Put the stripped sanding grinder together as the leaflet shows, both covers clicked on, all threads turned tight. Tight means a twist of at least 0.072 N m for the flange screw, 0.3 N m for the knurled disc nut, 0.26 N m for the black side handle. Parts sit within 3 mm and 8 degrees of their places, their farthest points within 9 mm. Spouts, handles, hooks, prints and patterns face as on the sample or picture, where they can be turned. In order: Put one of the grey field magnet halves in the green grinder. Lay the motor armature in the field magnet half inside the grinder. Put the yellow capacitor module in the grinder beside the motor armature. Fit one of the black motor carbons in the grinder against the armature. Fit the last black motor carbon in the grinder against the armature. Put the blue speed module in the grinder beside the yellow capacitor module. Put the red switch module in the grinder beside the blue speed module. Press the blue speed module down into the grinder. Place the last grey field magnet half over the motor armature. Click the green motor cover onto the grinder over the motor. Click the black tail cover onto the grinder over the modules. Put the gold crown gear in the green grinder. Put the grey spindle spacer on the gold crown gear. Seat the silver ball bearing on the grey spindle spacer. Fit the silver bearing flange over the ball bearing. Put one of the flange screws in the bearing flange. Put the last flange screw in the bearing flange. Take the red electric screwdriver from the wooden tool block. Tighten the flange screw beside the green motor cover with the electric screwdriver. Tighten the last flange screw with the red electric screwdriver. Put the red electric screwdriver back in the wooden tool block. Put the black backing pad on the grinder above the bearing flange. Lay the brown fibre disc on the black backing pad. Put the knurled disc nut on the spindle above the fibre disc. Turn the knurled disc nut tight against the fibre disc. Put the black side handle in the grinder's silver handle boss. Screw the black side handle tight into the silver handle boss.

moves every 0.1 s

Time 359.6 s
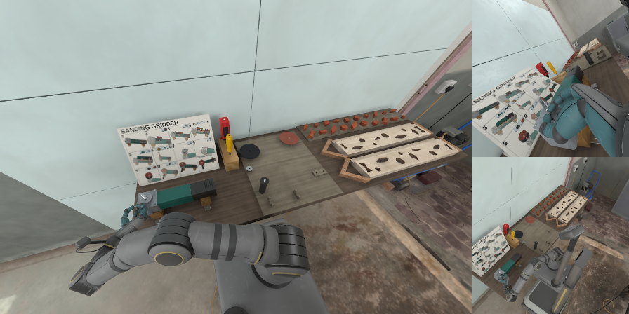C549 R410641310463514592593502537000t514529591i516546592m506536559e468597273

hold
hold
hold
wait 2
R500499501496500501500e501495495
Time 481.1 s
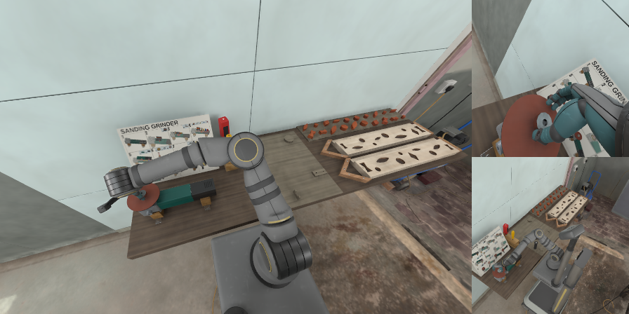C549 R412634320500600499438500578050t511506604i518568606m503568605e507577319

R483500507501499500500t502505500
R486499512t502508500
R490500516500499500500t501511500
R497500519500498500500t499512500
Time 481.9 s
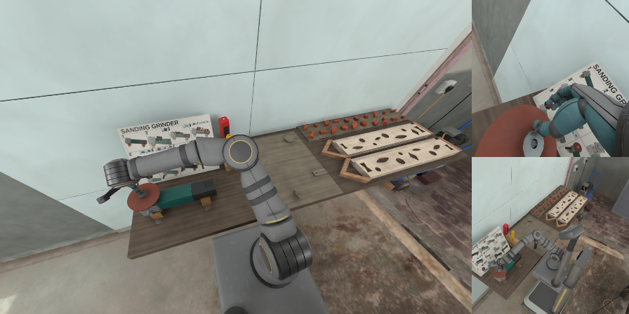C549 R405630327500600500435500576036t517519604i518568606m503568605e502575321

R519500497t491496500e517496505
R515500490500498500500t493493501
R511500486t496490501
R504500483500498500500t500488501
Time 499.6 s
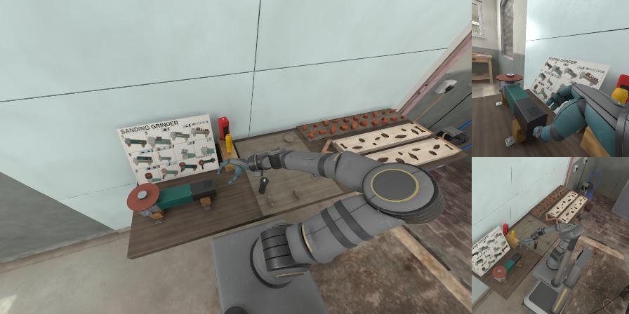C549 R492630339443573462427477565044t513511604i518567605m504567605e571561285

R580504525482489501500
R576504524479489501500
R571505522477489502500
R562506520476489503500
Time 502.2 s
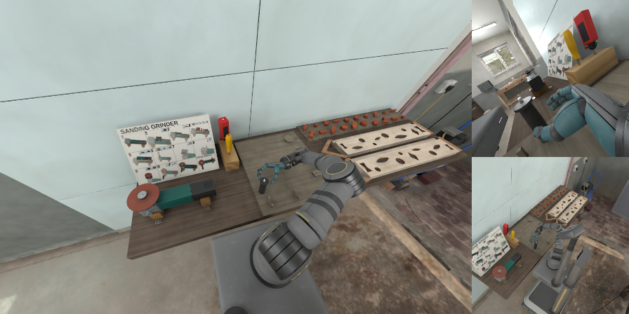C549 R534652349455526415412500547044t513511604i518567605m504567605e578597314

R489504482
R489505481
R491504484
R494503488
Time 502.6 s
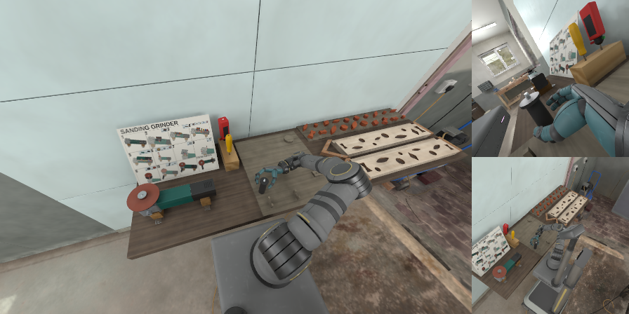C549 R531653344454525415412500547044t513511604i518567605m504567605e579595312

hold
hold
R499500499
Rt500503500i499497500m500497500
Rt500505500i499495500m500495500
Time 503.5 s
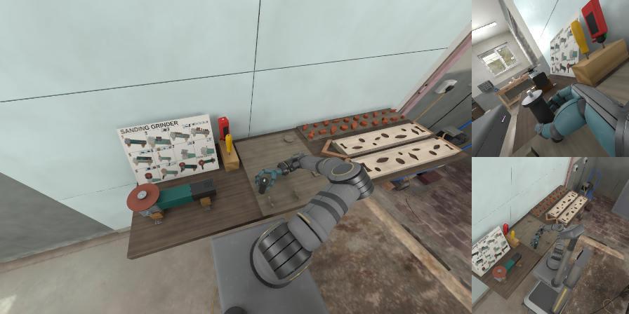C549 R530653342454525415412500547031t513517604i517561605m504561605e580594311

Rt500504500i500495500m500495500
Rt500504500i500495500m500495500
Rt500499500i500495500m499500500
Rt500506499i500497499m500498499
Rt501517496i500492497m500495498
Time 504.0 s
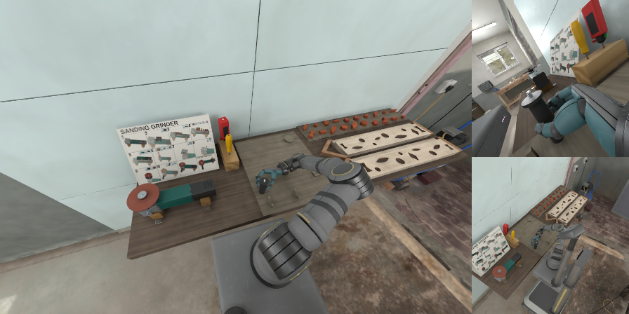C549 R530653342454525415412500547027t513517605i517556606m503557606e580594311

Rt502527492i500486495m500492497
Rt503527491i500484495m500491497
Rt503527490i499483494m500489496
hold
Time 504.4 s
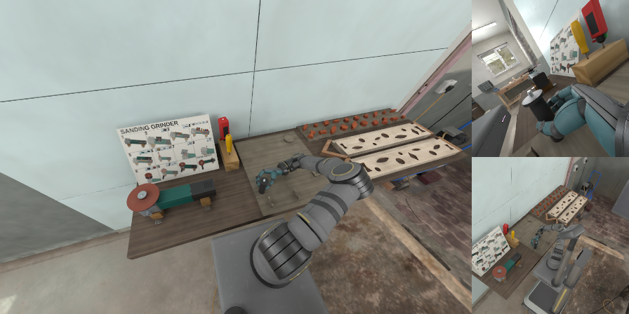C549 R530653342454525415412500547023t513520604i518556605m503557605e580594311

hold
hold
hold
Re492492506
Re483485513
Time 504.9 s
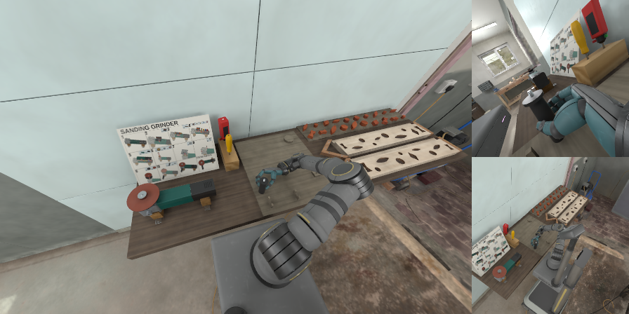C549 R530653342454525415412500547023t513520604i517556605m503557605e579594311

Re473478520
Re467477523
Re463479524
Re461482523
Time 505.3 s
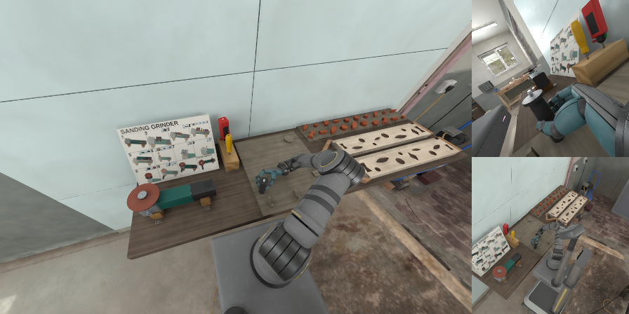C549 R530653342454525415412500547023t513520604i517556605m503557605e571587318

Re459486523
Re458490522
Re459493520
R499494502501502498500
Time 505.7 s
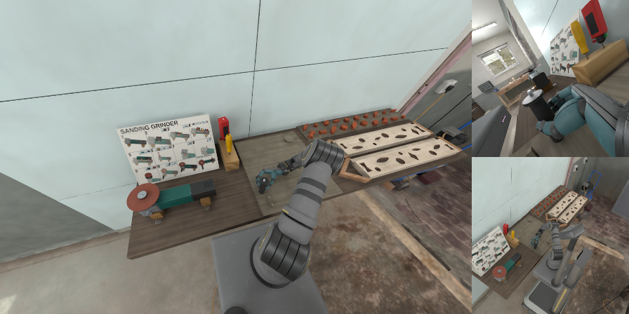C549 R532657340455525414411500547023t513520604i517556605m503557605e560587323

R496487504502504497500
R489480510504509493500
R480475517506513490500t501526491
R470473523507517486500
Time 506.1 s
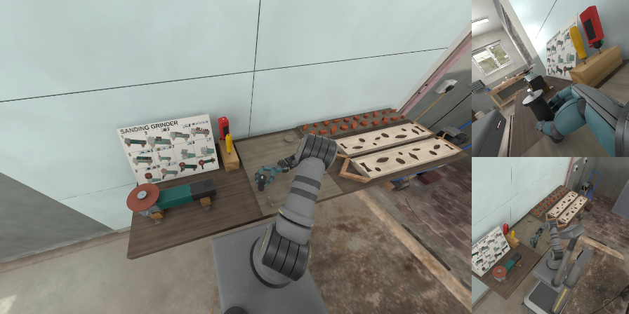C549 R529653343451531419415503553023t513520604i517556605m503557605e555581322

R461473527508519484500
R454473526507520483500
R448474523506521483500
R444474518504521482500
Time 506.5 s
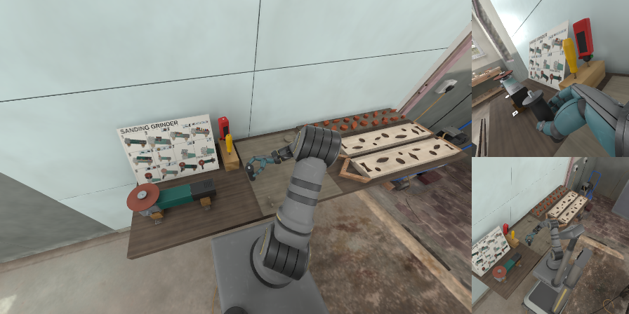C549 R516645351442546432428512569023t512520604i517556605m503557605e547567313

R441475513503521482500
R438475507502521481500
R436475502501521481500
R434476495500520482500
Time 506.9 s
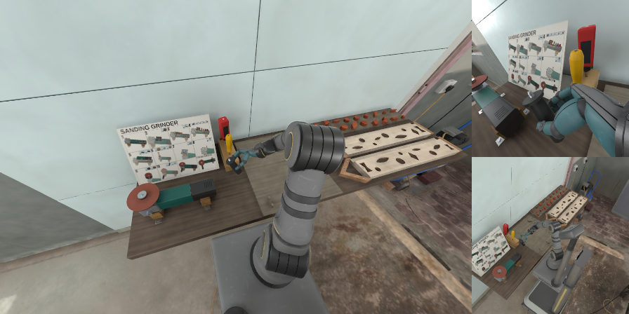C549 R497638355440559446448523583023t512520604i517556605m503557605e536556300

R433477489498520482500
R433478484497520482500
R433479479495521482500
R433480475494521482500
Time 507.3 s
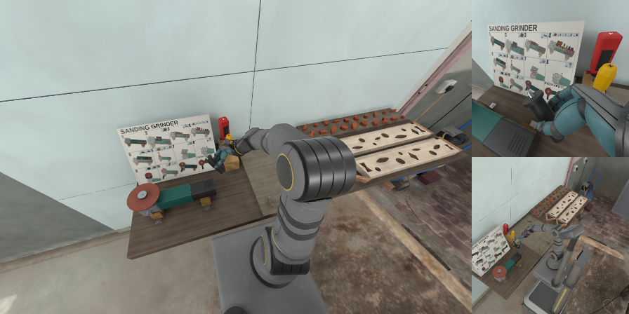C549 R477632351443570456472533590023t512520604i517556605m503557605e529550284

R433481472494521483500
R434482469493521484500
R435483467492521485500
R437484464491522485500
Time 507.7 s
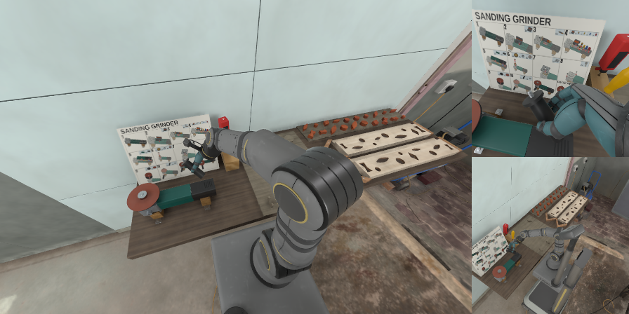C549 R457627342448577462498543590023t512520604i517556605m503557605e527549277

R441486462489522486500
R445488459488522486500
R450490457487522487500
R455491454486522488500
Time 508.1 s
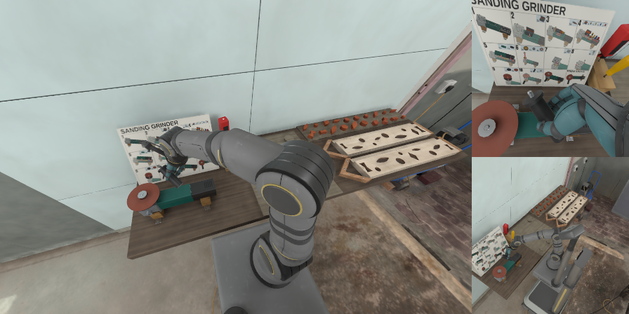C549 R440624329452580464524552582023t512520604i517556605m503557605e521551282

R460492451485522489500
R466493448484522491500
R472495445483521492500
R479497444483521493500
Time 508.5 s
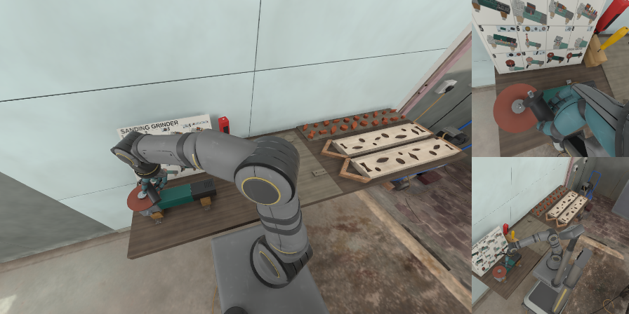C549 R428622314452579462547560565023t512520604i517556605m503557605e513553287

R485501443482520494500
R492511444482520495500
R497525446482520496500
R501543455483518497500
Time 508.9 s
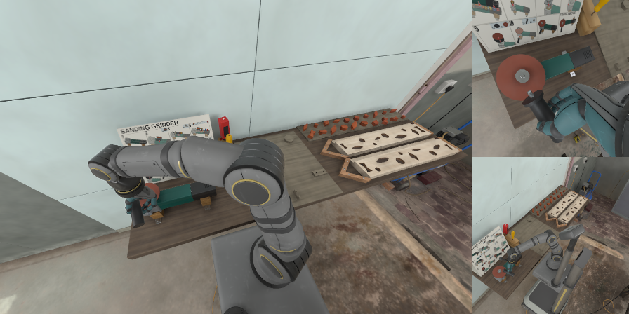C549 R424624296448575459562567542023t512520604i517556605m503557605e509555287

R503558465486515499500
R504566478489511499500
R504565487492508500500
R503556493495505500500
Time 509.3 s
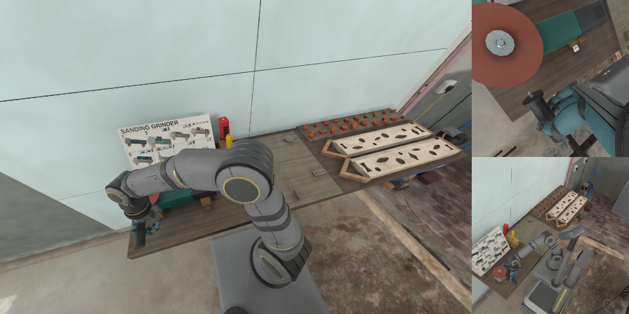C549 R424642287443570457567570524023t512520604i517556605m503557605e505557289

R502543497497503500500
R502527499498502500500
R502514500
hold
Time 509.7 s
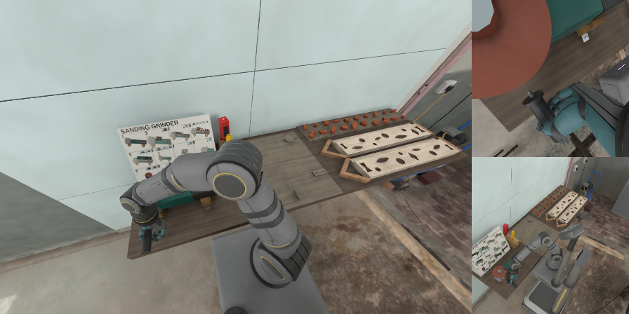C549 R425653286442569456568570520023t512520604i517556605m503557605e502560292

hold
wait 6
R502499501
hold
hold
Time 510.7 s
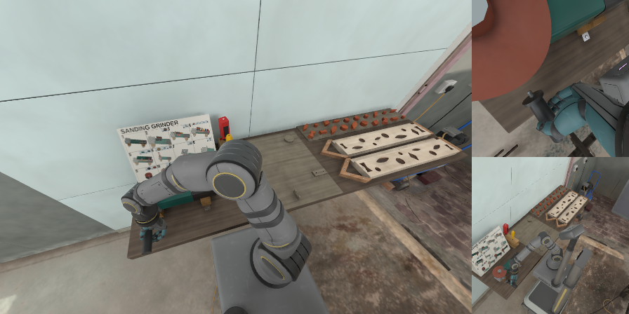C549 R425654286442568456568571520023t512520604i517556605m503557605e502560292

hold
R498499509501500501500
R496499517
R494499522
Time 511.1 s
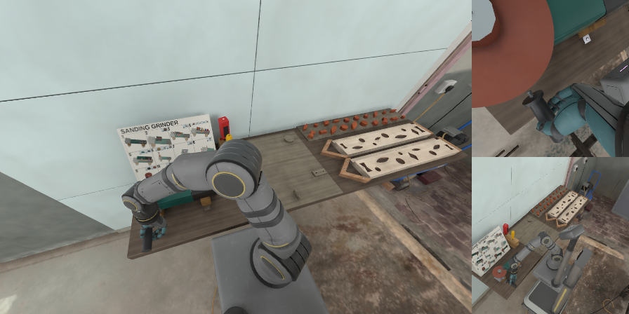C549 R424654289441568457568571520023t512520604i517556605m503557605e501561293

R495499522501500500500
R496499518
R498499513
R499499508
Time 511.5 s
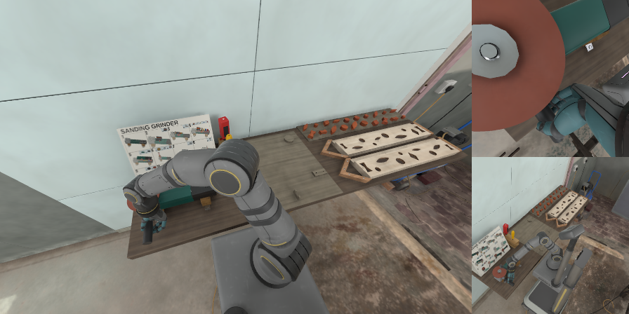C549 R423654294441569457568570521023t512520604i517556605m503557605e500562295

hold
hold
hold
hold
R501500502499500504500
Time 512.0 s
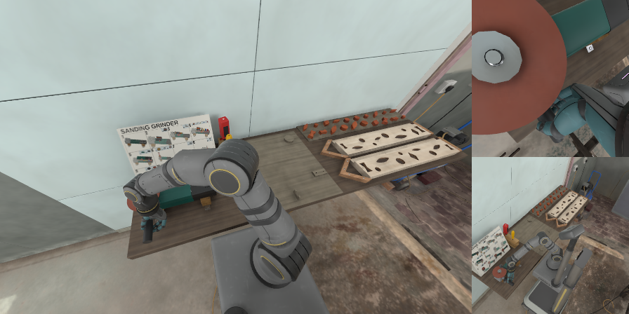C549 R422653294441569457568571521023t512520604i517556605m503557605e500562295

R501500504498500508500
R501501506496500513500
R501501506495500516500
R501502505495500518500
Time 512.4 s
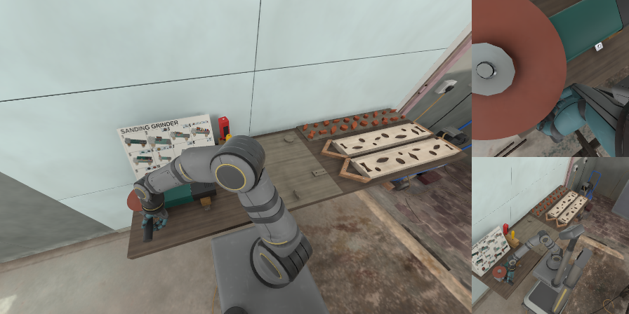C549 R422654295433559455558579518023t512520604i517556605m503557605e503561297

R502501503495500518500
R501501503496500514500
hold
R501499502499500504500
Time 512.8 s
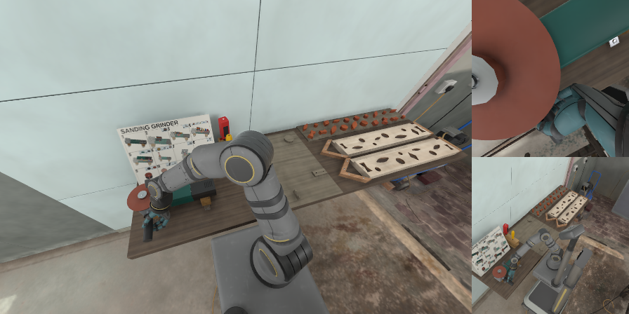C549 R422654296426548452547587514023t512520604i517556605m503557605e507561300

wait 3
R500499502t502520494i500487496m501492498
Rt501507499i500495499m500497499
Rt500499500i500501500m500501500
Rt500499500i500501500
Rt500498500i500502500m500502500
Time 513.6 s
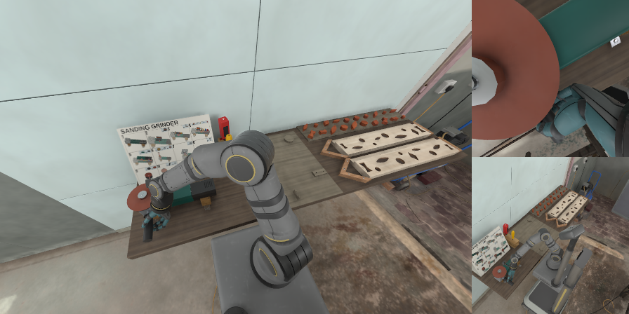C549 R422654296426547452546588514027t512519604i517558605m502559606e508561300

Rt500498500i500502500m500502500
Rt500495500i500505500m500505500
Rt501496500i500505500
Rt501498500i501503500m501503500
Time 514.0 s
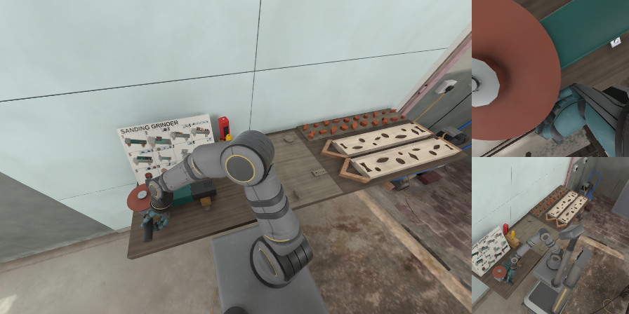C549 R422654296426547453546588514035t512515604i517562605m502563606e508561300

hold
hold
hold
R502498498504504496500
R503497495508508491500
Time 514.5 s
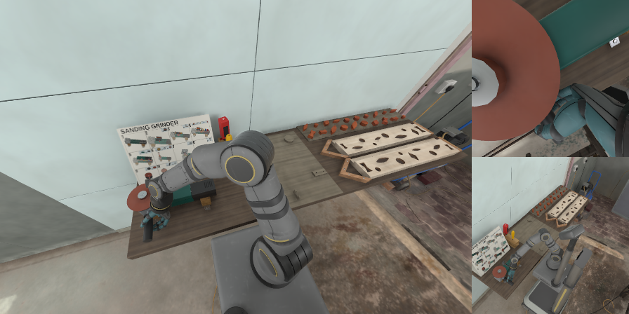C549 R422654296426549454548587515036t512515604i518563605m503564606e507561299

R504495493511511488500
R504495492513512486500
R504494492514513486500
R503494492513512487500
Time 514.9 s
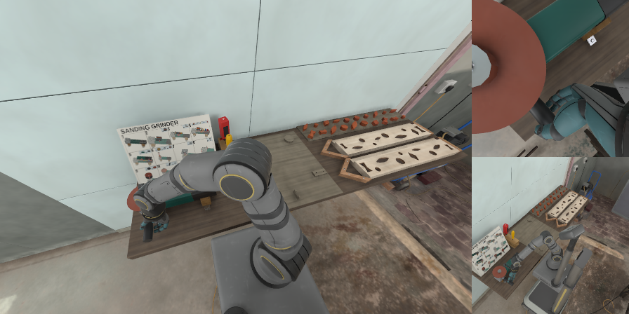C549 R423653294429564471562576519036t512515604i518563605m503564606e505558290

R500490494510510490500
R496488496
R489494496
R482504495
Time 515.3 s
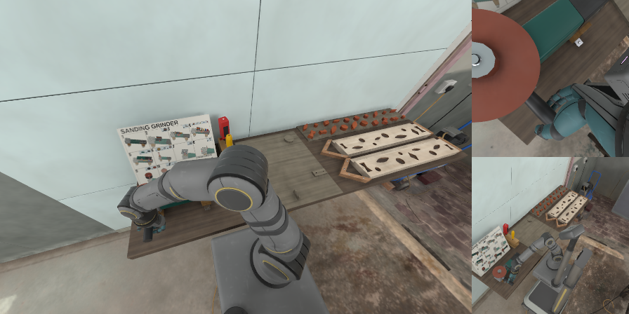C549 R422651293432571480568570520039t512515604i518566606m503567606e503557286

R473512493m500497499
R470518492
R487527497i500494499m500494498
R511533503i500493499m500497499
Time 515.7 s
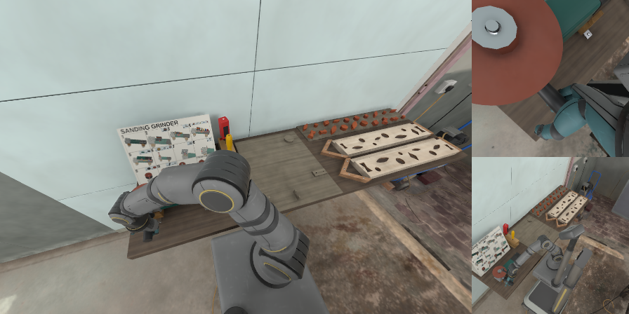C549 R416657291432571480568570520037t512515604i518565605m503563605e496562287

R525521507i500493499m501500500
R528500508i500499500m500501501
R525481507i500502501
R522472506t500502500
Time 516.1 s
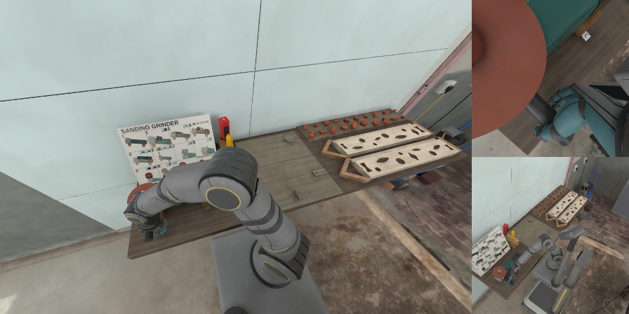C549 R420654293432571479568571521039t513512605i518563605m503564605e497555288

R511470504t500504500
R498473500
R485485496t500506500
R476500493t500502500
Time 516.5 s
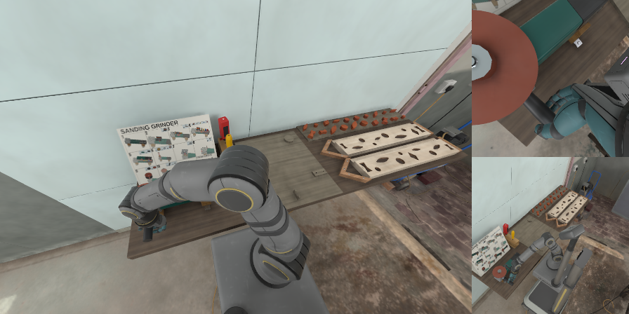C549 R422651293432571480568570520037t513516605i518565606m503565606e503557285

R470511492
R469518492t500499500e473519509
R487527497i500495499m500495499
R511533503i500494499
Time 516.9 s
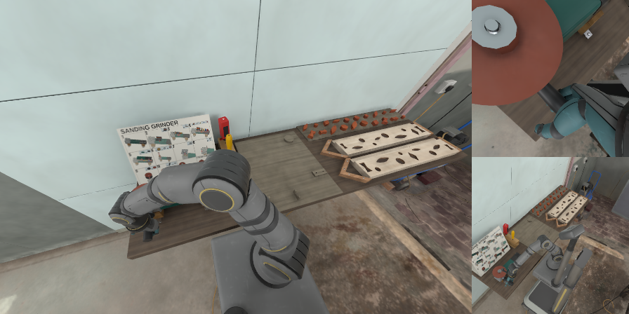C549 R416657291432571480568570520036t513515605i518565605m503564605e496562288

R525520507i500494500m500499500
R528500508i500499500
R525480507i500501500m500501500
R522472507
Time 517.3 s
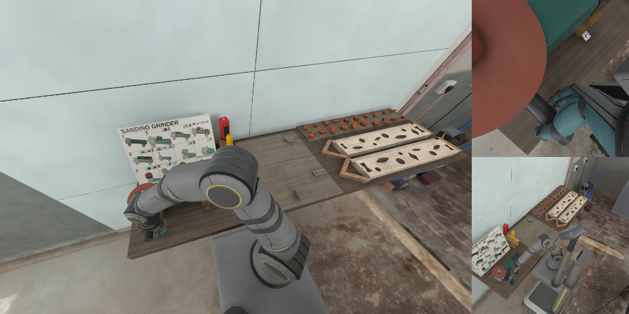C549 R420654293432571479568571521039t513512605i518563605m503563605e497555289

R511470504t500504500
R498473500
R485486496t500506499
R476500493t500502499
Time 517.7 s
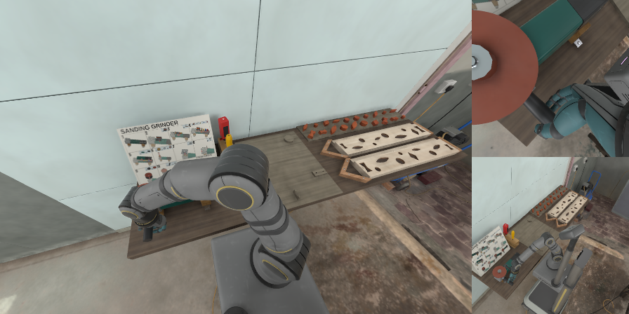C549 R421647295432571481568570519036t513516605i518565605m503565605e501553288

R471512492
R469518492t500499500m500497500
R487527497i499495500m500495499
R511533503i499494500
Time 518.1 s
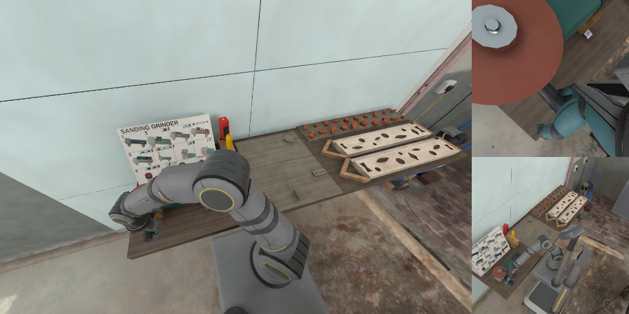C549 R415657291432571480568570520036t513515604i518565605m503564605e496562288

R525520507m500499500
R529500508i500499500
R525480508i500501500
R522472507
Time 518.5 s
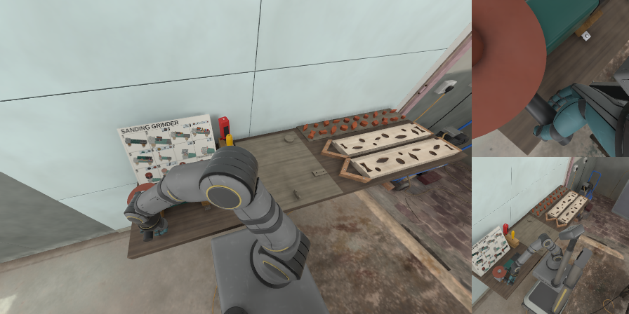C549 R420654293432571479568571521039t513512604i517563605m503563605e497555289

R511470503t499503500
R498473500t499505500
R485486496t499506500
R476500493t500502500
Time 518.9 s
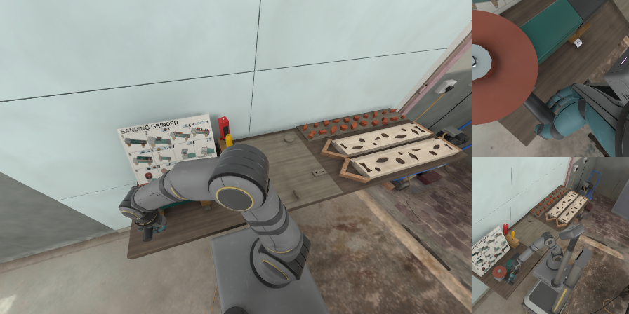C549 R421647295432571481568570519036t512516605i517565605m503565605e501553288

R471511492
R467515491t500499500e472519508
R473512493i500495500
hold
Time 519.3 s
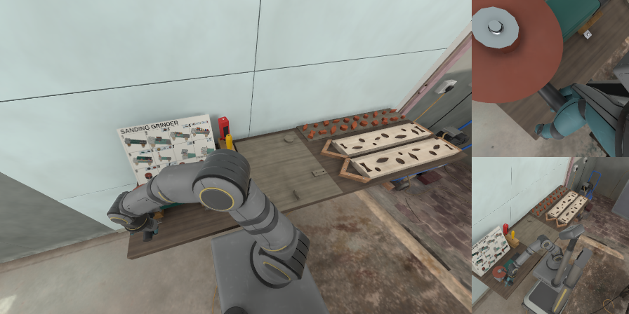C549 R413652293433571481569570519038t512515605i517569605m503564605e494558290

Ri500492500
Ri500491500
R494499498i500490500
Ri500489500
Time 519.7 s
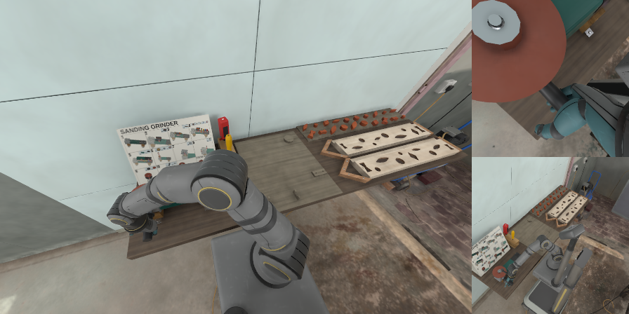C549 R412652293432571481568571518038t512515605i518568605m503563605e493559290

Ri500488500
hold
Ri500488499
Ri500488499
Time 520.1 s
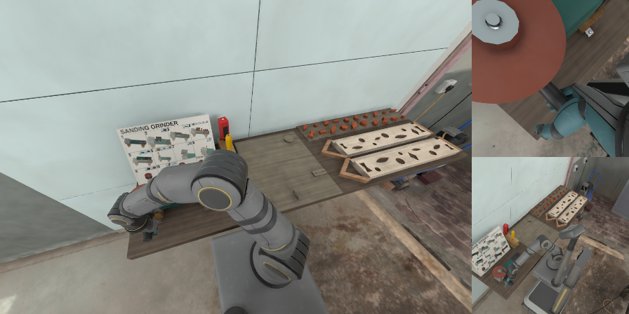C549 R412653293432571481568571518037t512515605i518566605m503563605e493559290

R498502499i500488499
R510515503i500488499
R522522507
R528513508
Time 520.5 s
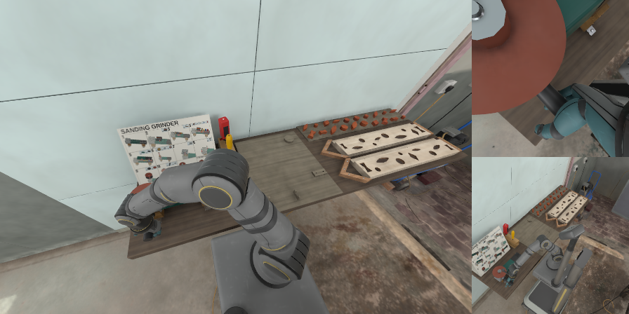C549 R416657294432570481568571519031t512515605i518555604m503563605e494559291

R529495509i500503501
R526478508i500508501
R520471506i500509501
R509470503t500503500
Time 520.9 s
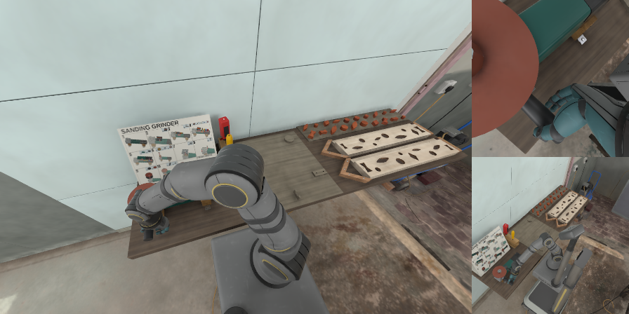C550 R426653293432571480568571520039t512511605i518562605m503563605e503556288

R495475499t501505499
R483488496t501505499
R475503493t500502500
R470513492t500499500
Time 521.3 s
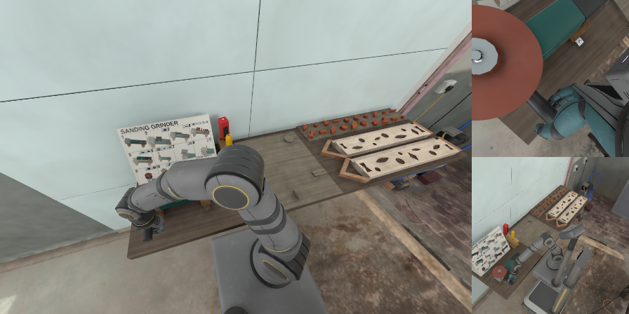C549 R418648295433571481569570519039t513516604i518568606m503568606e500554289

R472520492t500499500
R492529498i499495499
R514531504i499494499
R526517508i499495500
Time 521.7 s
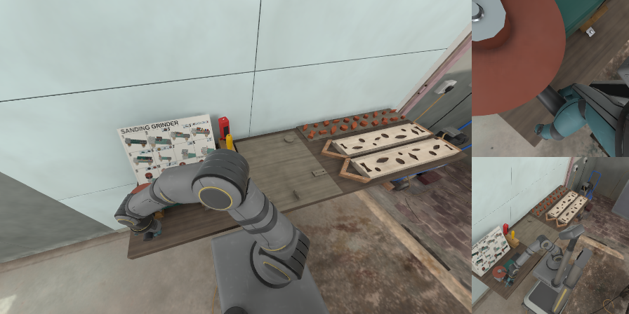C549 R416657294432571481568570519035t513515604i517563605m503563605e494559291

R528496508i500499500
R524478507i500501500
R520471506
R509470503
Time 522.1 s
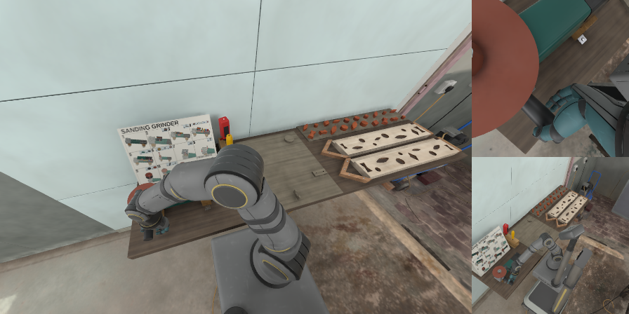C550 R426653293432571480568571520040t513511604i517563605m503563605e503556287

R496475499t499506500
R483488495t499506500
R475502493t500502500e482512507
R469513492
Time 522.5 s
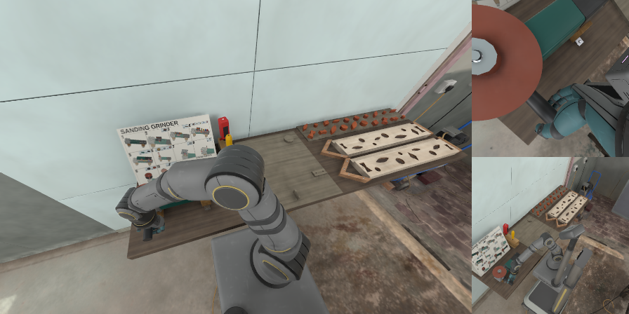C549 R419648295433571481569570519038t513516604i517567605m503567606e500554289

R471520492t500499500i500497500
R490530497t500499500i500495500
R514531504i500494500
R527516508
